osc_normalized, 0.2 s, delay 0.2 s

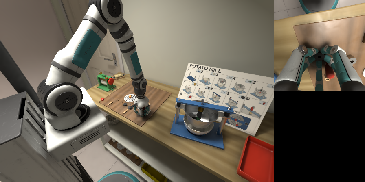R 453 74 1024, 0 0 -100, 72 69 0, 23, tips 0 -19 146, 19 -7 146, 12 16 146, -12 16 146, -19 -6 146. Base. Camera 96 -456 1650, 44 70 -56, 81 -58 -10

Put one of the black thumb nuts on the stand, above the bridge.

[-0.003, -0.001, 0.203, 0.000, 0.000, 0.000, 0.89, 0.000, 0.000, 0.000, 0.000, 0.000, 0.000, 0.000, 0.000, 0.000, 0.000, 0.000, 0.000, 0.000, 0.000, 0.000, 0.000, 0.000, 0.000]
